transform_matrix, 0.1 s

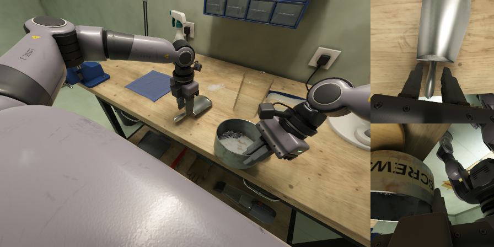R 376 12 91, -36 34 -87, -70 -71 1, 8. L 485 283 48, 1 -4 -100, -21 -98 4, 36. Camera 124 44 442, 56 37 -74, 55 -83 0
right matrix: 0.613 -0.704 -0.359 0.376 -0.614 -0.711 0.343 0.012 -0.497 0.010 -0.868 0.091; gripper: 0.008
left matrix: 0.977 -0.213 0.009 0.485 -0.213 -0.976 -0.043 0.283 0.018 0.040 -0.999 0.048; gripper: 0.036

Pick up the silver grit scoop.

right matrix: 0.614 -0.703 -0.358 0.376 -0.613 -0.711 0.345 0.012 -0.497 0.007 -0.868 0.091; gripper: 0.000
left matrix: 0.977 -0.213 0.011 0.486 -0.213 -0.976 -0.043 0.283 0.020 0.040 -0.999 0.028
